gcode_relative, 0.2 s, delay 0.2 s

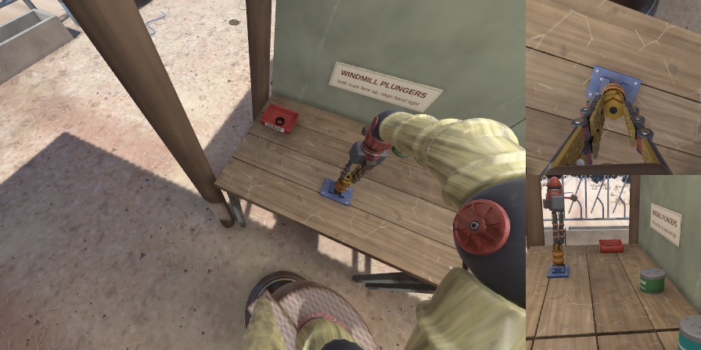R 496 304 1037, 0 0 -100, -71 71 0, 29. Base. Camera 17 244 1715, 30 36 -88, 76 -65 0

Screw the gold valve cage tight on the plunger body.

G91 G1 X0.0 Y0.0 Z0.0 A0.0 B0.0 C0.0 S43.4
